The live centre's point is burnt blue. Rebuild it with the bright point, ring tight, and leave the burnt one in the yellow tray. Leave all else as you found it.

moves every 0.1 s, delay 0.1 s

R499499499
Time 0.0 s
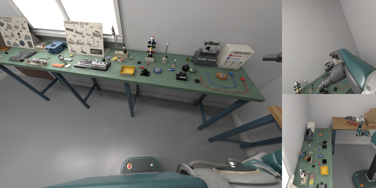C553 R599530311472529591585463538096t515488623i521606624m504606625r487607622l472604602e607606244

B503499499
B510497495
B520495489
B531492483
B540489479
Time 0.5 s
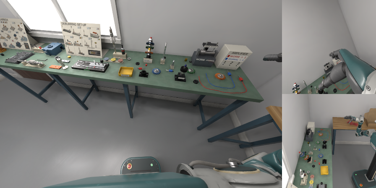C553 R600530311472529592585463538096t515488623i521606624m504606625r487607622l472604602e607606245

R498501503 B548486475
B553485472
B557484470
B559483469
B559483468
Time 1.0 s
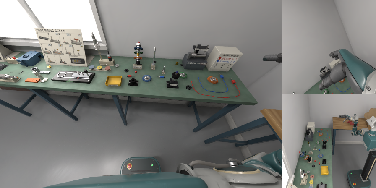C553 R599530311472529591585463538096t515488623i521606624m504606625r487607622l472604602e607606244

B557483469
B553485471
B548486474
B541488477
B533491482
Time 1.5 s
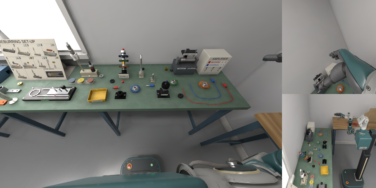C553 R599530311472529591585463538096t515488623i521606624m504606625r487607622l472604602e607606244

B524494487
B514497493
hold
R499499498
hold
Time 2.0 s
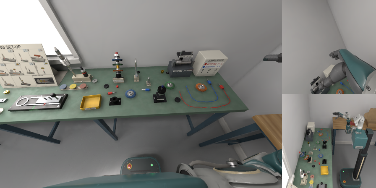C553 R599530311472529591585463538096t515488623i521606624m504606625r487607622l472604602e607606244

hold
hold
hold
hold
hold
hold
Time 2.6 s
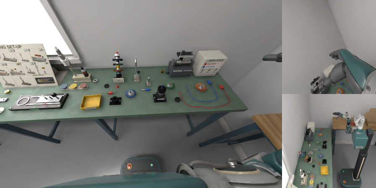C553 R599530311472529591585463538096t515488623i521606624m504606625r487607622l472604602e607606244

Rr500499500
Ri501500500m501500500r500482501l500495503
Ri502500500r501452490l503467506
Ri502500500m502500500r502438461l507440489
Rr502456449l507443460
Rl502470455
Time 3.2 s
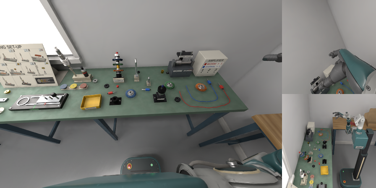C553 R599530311472529591585463538096t515488623i523605624m506606625r489542587l478544591e607606244

Rr501498481l500496471
Rl501501489
Rr500500495l501500495
R498500500
R497500501500499500500
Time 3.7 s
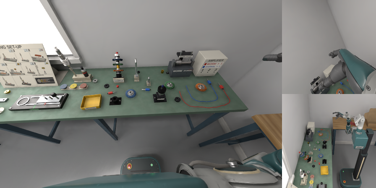C553 R599530311472529591585463538096t515488623i523606624m506606625r490540566l479539560e607606244

R495501504499498501500
R493502506499496502500e498501505
R490503509499495502500e496502508
R487503511498493503500e496502510
R484503513498492503500e497501510
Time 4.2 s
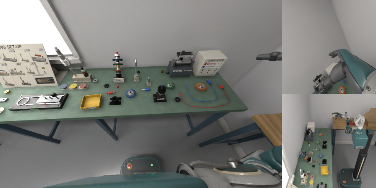C553 R595531315464530588583467545096t515488623i523606624m506606625r490540566l479539559e607606247

R482505514497491504500e497501511
R479505516497490504500e496501513
R476505518496488504500e496500515
R472506519496487504500e495500517
R469506519495486504500e495499518
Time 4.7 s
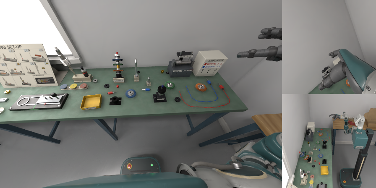C553 R584534324446532578575476562096t515488623i523606624m506606625r490540566l479539559e605606254

R465506518495485505500e494498519
R462505518494484505500e495497521
R459506517493483504500e494496522
R456506516493483503500e494494523
R453506514492482503500e493494523
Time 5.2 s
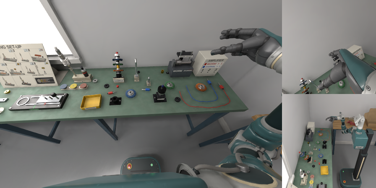C553 R564538333424535555555490583096t515488623i523606624m506606625r490540566l479539559e603603265

R450506512491482503500e493492524
R449506510490481502500e493490525
R447508507490481501500e493489524
R446509505489481500500e493487524
R446510502488482499500e493485524
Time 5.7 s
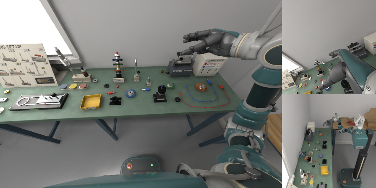C553 R537542337410539520525508596096t515488623i523606624m506606625r490540566l479539559e599597278

R446511499488482498500e492483524
R448512495487483496500e493482523
R450514493487484495500e493480522
R453516491486485494500e493478521
R455519490485486492500e493476520
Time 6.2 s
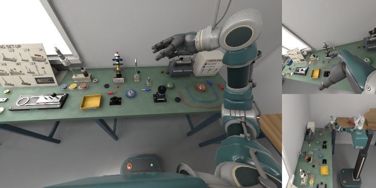C553 R511550334412545483497530595096t515488623i523606624m506606625r490540566l479539559e595587290

R459520489485488491500e493474519
R464522488485489490500e494473517
R469524488485491489500e493474516
R474525489485493488500e494471514
R478526490486495487500e494470513
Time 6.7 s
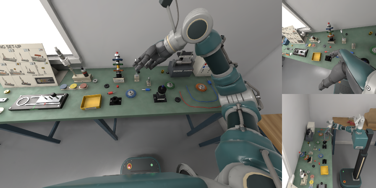C553 R494562328427551455489556582096t515488623i523606624m506606625r490540566l479539559e592573299

R484526491486497486500e495469511
R489526493486499485500e494469510
R493525495487502484500e493469509
R497526496488504483500e494468507
R501525497489507482500
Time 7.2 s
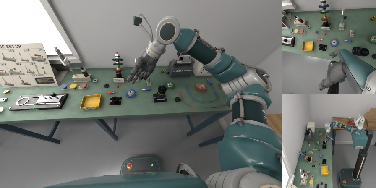C553 R490575324441555441506576565096t515488623i523606624m506606625r490540566l479539559e588557305

R505523499491511480500
R508523499493515477500e490460504
R512521501496518475500e489448502
R517517504499520474500e487454501
R521516505501520474500e485466501
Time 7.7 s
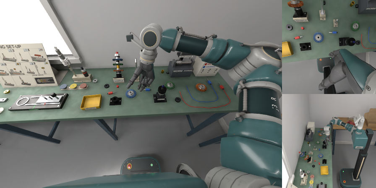C553 R495588325451570448551571548096t515488623i523606624m506606625r490540566l479539559e583539307

R525511508503521475500e486467499
R527507509505521477500e487468497
R529504510506520478500e488469495
R530501509507519479500e489471494
R531498509508519481500e490474493
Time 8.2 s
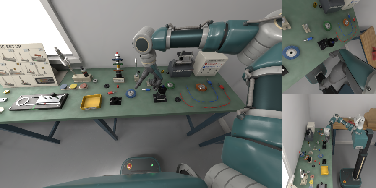C553 R510592331468590469588540526096t515488623i523606624m506606625r490540566l479539559e576523305

R530495509509518483500e491476493
R529493508509517484500e491478493
R527492507508515485500e491480493
R524492506507513487500e492483493
R521491505507512489500e494486494
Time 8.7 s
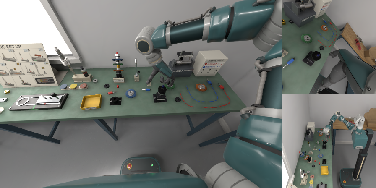C553 R526590337487599489599513502096t515488623i523606624m506606625r490540566l479539559e572512301

R519491504507510491500e495488495
R516492503506508492500e496490495
R512493501504507494500e496493496
R508495500503505495500e497495498
R504496500502503497500e498497499
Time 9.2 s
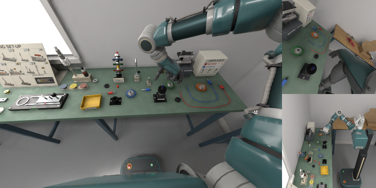C553 R534586339499600499599501488096t515488623i523606624m506606625r490540566l479539559e570506298

hold
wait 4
R498499498
R498499497
hold
hold
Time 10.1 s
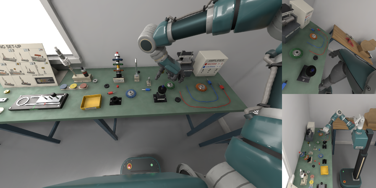C553 R535586338500600500599500487096t515488623i523606624m506606625r490540566l479539559e570506298

hold
R498511505t500504501i500493501m500496500
R497522511t500509501i500487501m500491500
R496530514t500511501i501486501m500488500
R496529514t500513500i501488500m500488500
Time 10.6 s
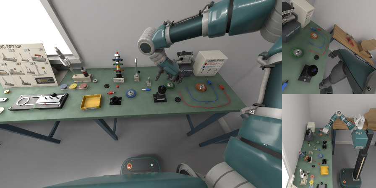C553 R534592342500600500599500487088t515494624i523595626m506600625r490540566l479539559e568510302

R496527510t500512500i500496500m500488500
R497523506t500506500i500496500m500495500
R498521502t500504500m500495500
R499519501t500508500i500496500e495509506
R499519500t500502500i500499500
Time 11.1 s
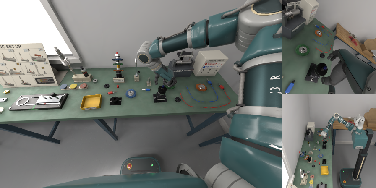C553 R533605346500600500599500487065t515507624i524586626m506587625r490540566l479539559e565517307

R499518499t500507500i500497500m500496500
R499518498t501517498i499490499m500490498r500500497l500501498e503516507
R499516499t500504500i500496500m500496500r500500501l501500500e506519507
R500510499t500503500i500495500m500495500r500500501l500500501e504515505
Rt500509499i500495500m500496500r500500501l500500501e502507502
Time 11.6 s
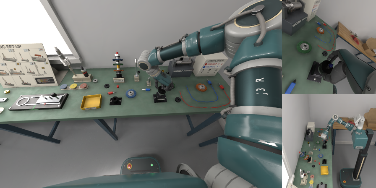C553 R533614346500600500599500487049t516517624i524580625m506581625r490540565l479539559e565524310

Rt501525495i499488499m500489498r500500497l500500498
Rt503537489i498483497m500484496
Rr500500497l501501497
R499500498t503537488i498481496m500481495r500500497l501501497
hold
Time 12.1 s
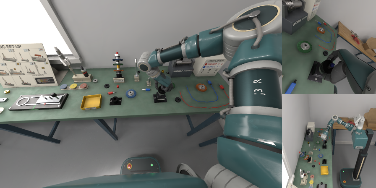C553 R533615346500600500599500487044t515520624i524578625m506579625r490540562l479540556e565525310

Rr500500497l500500498
R499500498500498500500i498481496r500501497l500500498
R499500498500488500500
R499500498500477500500r500501497l500501498e511501496
R499500499500471500500e518505495
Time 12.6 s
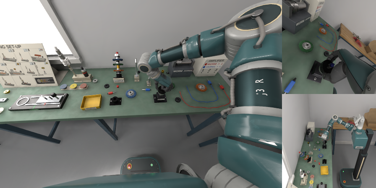C553 R533614346500600500600500502043t520519624i523578625m506578625r490541558l478540553e568524309

R499500500500468500500e525510494
R499501501499459500500t496537487m500484495r500501499l500501499e534516491
R498501501500450500500e541514485
R498501500500444501500t496536487r500501499e546515478
R498501499500443501500e551515471
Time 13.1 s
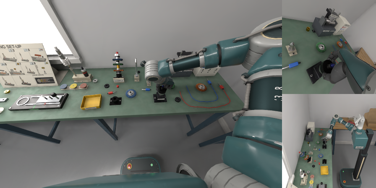C553 R533614346500600500571500570044t515519624i523578625m505578625r490542556l478542551e585530303

R498501499499443501500e552522466
R498502499499443500500t503537488m501482495r499501500
R499502499499444501500
R498502499499446501500
R498502499499453501500t506537487i498484497e522503474
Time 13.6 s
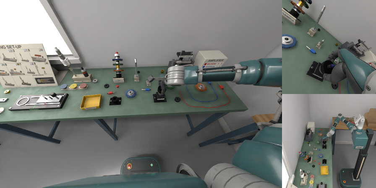C553 R533614346501600499481501598044t512518624i524576625m506578625r490543556l478542551e606537286

R498502499499461501500
R498503499499465501500e505495491
R498502499499467501500e503500495
R497502499499468501500e504512498
R497502499499469501500
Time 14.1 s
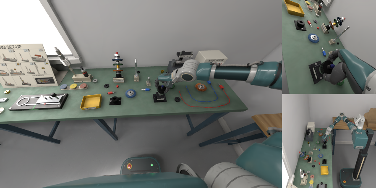C553 R533614347501600500427500568044t513517624i523575625m506577624r489543556l478542551e609537281

R497502499499469501500t506539487i499486497m499485496
R496502499499465500500
R496502499499461501500
R496502499498457501500
R496501499498451501500
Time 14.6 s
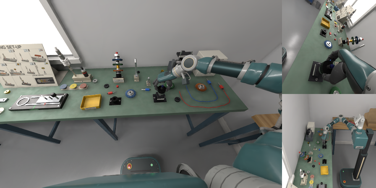C553 R533614347500600501401500512044t517517624i524575625m505575624r489543556l478542551e607546286

R495501499499446500500e471511534
R495501499499443501500e464506537
R495500498499443501500e460505537
R496500498498443500500t499539487m501488497e458505534
R496500499499443500500e457502531
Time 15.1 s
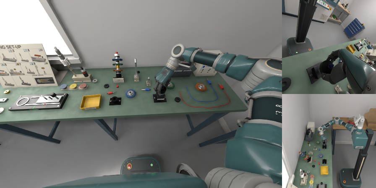C553 R533614346500600501434501425043t520517624i524576625m506575624r489543556l478542551e590549302

R496500499499443500500t497539487i498485497e459500526
R496499499499443500500e462497521
R496499499499443499500e467495516
R496499499499447499500t497528492i499488498m500489497e474496512
R496499498499461499500t499508499i500496500m500496500e484498507
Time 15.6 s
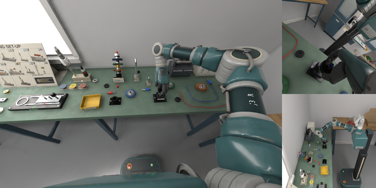C553 R533614346500600501526501404044t519519624i524578625m507578625r489543556l478542551e575547311

R496499498499478500500t501498500i500499500m500499500e491499504
R497499498500496500500t501497500i499500500m500499500e497498501
R497500499500512500500t499497500i499501500m500501500
R498500499500532500500t499498500i499501500m500502500
R498500499501547500500t498493500i500505500m500506500r500499502l500499501e518509493
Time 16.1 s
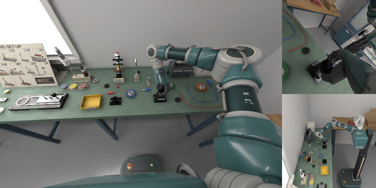C553 R533614346500600500525500403050t520515624i524581625m507579625r489543556l478542551e575548312

R500500499501555499500t497493500i500507500m500507500l501498503
R500500498501557500500t496495500i500505500m500504500r500498506l501498506e532502483
R499500497500557500500i499501500r500499504l500499504
R499499498501557500500t498500500i500498500m500499500l500500502
R498499498501557500500i500498500r500500502l500500502e540500470
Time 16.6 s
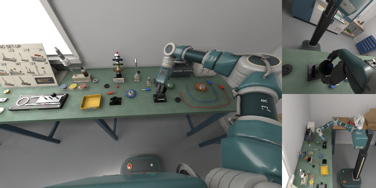C553 R533614346501600500433501426062t516508624i524586626m507585625r490541562l478540556e591550302

R499499498501557501500t499501500
R498499498501557501500r500500502e536494465
R499500498501556500500r500500502l501500501
R498499498501550500500r500500502l501500501e523488471
R499500498501545500500e516482476
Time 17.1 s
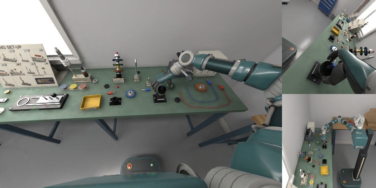C553 R533615346501600499401501514060t515509624i524584626m507585625r490541565l479540559e607546286

R499500499501541500500
R499499499501537500500r500499501
R499499498501533500500
R499500498501532500500e503497495
R498500499500533500500e504512498
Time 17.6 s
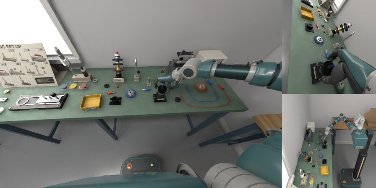C553 R533614346500600500429500570060t515509624i524584626m507584625r490540566l479540559e610538281

R498500500500535499500e503523502
R499499500501537499500e499522506
R499498500502542499500
R499498500502547500500
R498499500501551499500
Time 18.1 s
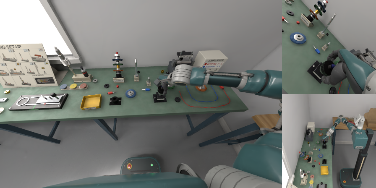C553 R533614346500600500491500600060t515509624i524584626m507584625r490540566l479540559e608546286

R499499500501554499500e467498537
R499499500501556499500
R500499500501557499500e459501536
R499500498500557499500
R499499498499557498500e455491529
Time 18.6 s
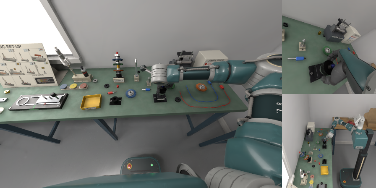C553 R533614346499600501578500563060t515509624i524584626m507584625r490540566l479540559e590547303

R499499498499557499500t500505500i500495500m500495500e455473523
R500498499500557499500e457466517
R500498499500545499500t500505500i500495500m500495500e468478511
R499498499499524499500t500504500i499500500m500501500
Rt500504500i500501500
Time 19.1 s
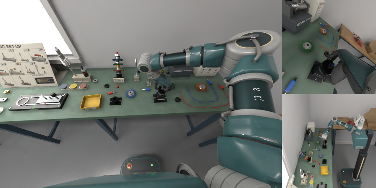C553 R533614346500600500599500488051t515515624i524580626m507581625r490540566l479540559e573537311

Rt500504500
R499499499500500500500t500504500
R499499499500495500500t500504500
R499500499500476500500t500507499i499496499m499496499
R500500499500456500500t501520496i499489499m499489498r500500497l500500498e518489489
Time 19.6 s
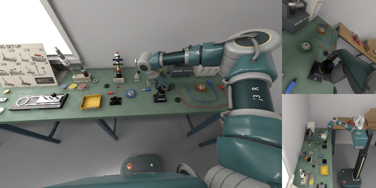C553 R533614346500600500600500500048t516519624i524581625m506582625r490540566l479540559e574536310

R500499498499445500500t502532490i498482497m499483496
R500499498499443500500t502535489i499482498m500483496r500500497l501500497e532489480
R500500499499444500500t502536488i499481497m500482496r500500497
R499500499500444501500l501501498
R499500499499443501500t503537487r500500497l500500498e548511465
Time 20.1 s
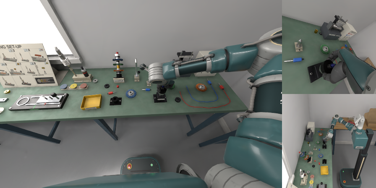C553 R533614346500600500555500583044t515520624i524578625m506579625r490540562l479540556e591532300

R499501499499443501500i498483497r500500497l500500498
R499501500499444501500
R499501500500446501500r500501497l500501498e532506465
R498502500500454501500
R498502500499462501500
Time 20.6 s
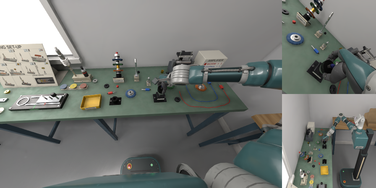C553 R533614346501600500465500594044t515519625i524577625m506579625r490540558l478541552e607536284

R498502500498466501500r500501499l500501498
R498502500499467501500
R497502500499468501500e505514498
R497502500499469500500t504538487i498485497m500486496r500502499
R497502500499468501500
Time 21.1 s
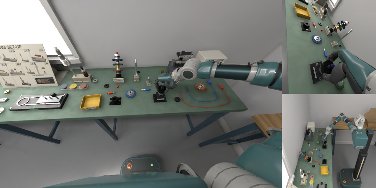C553 R533614346501600500420500560044t515518625i524576625m506577625r490542556l478542551e610539281

R496501500499465501500
R496501500499461501500
R495501500499456501500
R495501500499450501500e478514529
R495500500499445501500e470510535
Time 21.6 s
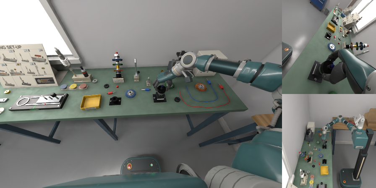C553 R533614347501600501400501493044t517517625i523575625m506576624r490543556l478542551e604547290

R495500500499443501500e464507537
R495500500499443501500t499539487i499487497m500488497e461506535
R495499499499443500500e458505534
R494499499498443500500e457502530
R494499499498443500500e458499526
